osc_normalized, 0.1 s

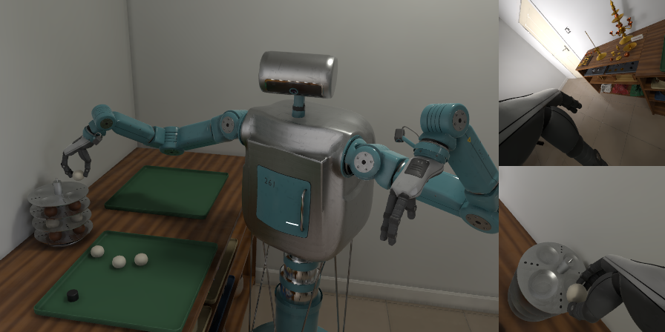R 441 -639 217, -1 1 -100, 63 -77 -1, 32, tips 15 23 124, 21 71 125, 4 70 125. L 358 440 402, 0 0 -100, -100 0 0, 96, tips 15 12 123, 21 -106 124, 4 -106 125. Base. Camera 1150 709 841, -71 -59 -38, -65 76 2

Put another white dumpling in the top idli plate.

[0.038, -0.046, 0.000, -0.014, 0.005, -0.028, 0.63, 0.000, 0.000, 0.000, 0.000, 0.000, 0.000, 0.000, 0.000, 0.000, 0.000, 0.000, 0.000, 0.000, 0.000, 0.000, -1.00, 0.000, 0.000, 0.000, 0.000, 0.000, 0.000, 0.000, 0.000, 0.000, 0.000, 0.000, 0.000]
